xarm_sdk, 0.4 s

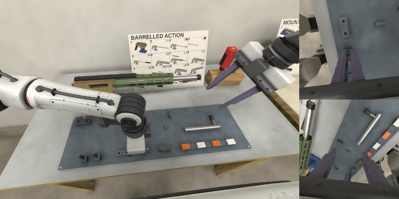R 400 -264 1023, 16 34 -92, -90 -32 -28, 66. L 313 16 850, 0 0 -100, 100 0 0, 8. Base. Head -6 51. Camera 146 -8 1346, 63 -6 -78, -10 -99 0
right.set_servo_cartesian([399.7, -264.5, 1023.0, -163.3, 15.1, -65.9])
right.set_gripper_position(440)
left.set_servo_cartesian([312.7, 16.0, 850.2, 179.9, 0.1, 89.9])
left.set_gripper_position(54)
base.move(0.0, 0.0, 0.0)
head.move(-5.9, 50.9)

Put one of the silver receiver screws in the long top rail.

right.set_servo_cartesian([399.5, -264.5, 1022.6, -163.3, 15.1, -65.9])
left.set_servo_cartesian([347.3, 48.4, 906.4, 179.9, 0.0, 89.8])
left.set_gripper_position(0)
